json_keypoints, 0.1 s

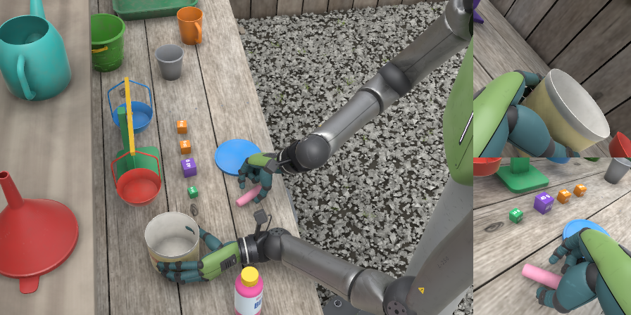R 492 -60 28, 23 25 -94, 74 -67 0, 25, tips 15 19 124, 15 74 125, 6 44 74, -10 40 66, -21 39 59. L 629 136 50, 94 -32 -14, -33 -94 -5, 96, tips 20 10 123, 24 -109 123, 5 -106 125, -12 -104 121, -28 -100 105. Camera 418 798 1129, 8 -66 -75, -99 -14 1
{"right": {"points": [464.0, -90.0, 140.8, 475.4, -44.5, 28.1, 508.3, -74.6, 28.2], "thumb": [15.2, 19.4, 124.3], "index": [15.4, 74.0, 125.5], "middle": [5.8, 43.8, 74.3], "ring": [-10.2, 40.1, 66.3], "little": [-21.4, 38.9, 59.4]}, "left": {"points": [516.4, 174.3, 66.5, 609.9, 81.3, 47.2, 647.9, 190.8, 52.5], "thumb": [20.4, 10.1, 123.1], "index": [23.5, -108.9, 122.8], "middle": [5.1, -105.5, 125.2], "ring": [-12.1, -104.3, 121.5], "little": [-27.8, -99.7, 104.8]}}

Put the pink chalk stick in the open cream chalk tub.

{"right": {"points": [464.9, -89.7, 131.9, 477.1, -45.0, 19.1, 508.5, -73.7, 19.2], "thumb": [15.3, 21.4, 124.3], "index": [15.4, 71.1, 125.5], "middle": [5.8, 43.9, 74.4], "little": [-21.2, 38.9, 59.4]}, "left": {"points": [516.0, 174.8, 63.2, 610.8, 85.6, 44.4, 646.0, 187.2, 47.7], "thumb": [19.6, -39.3, 121.1], "index": [21.3, -76.9, 128.8], "middle": [3.3, -90.4, 126.2], "ring": [-13.0, -96.4, 123.5], "little": [-28.1, -100.6, 104.6]}}
